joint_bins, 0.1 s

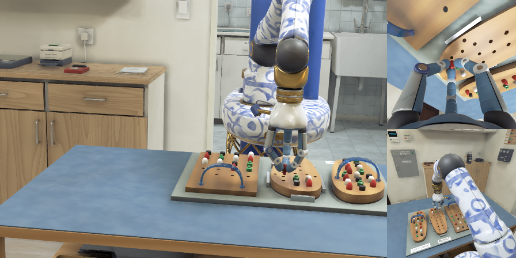R joints -15 48 -15 78 14 55 -119, 616 61 872, 1 0 -100, -44 90 0, 9, tips 0 -12 146, 12 7 146, -10 6 146. Torso joints 517. Base. Camera 1938 19 1269, -96 -13 -24, -14 99 3

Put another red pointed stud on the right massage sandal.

128 129 128 129 128 126 128 0 128 128 128 128 128 128 128 128 128 128 128 128 128
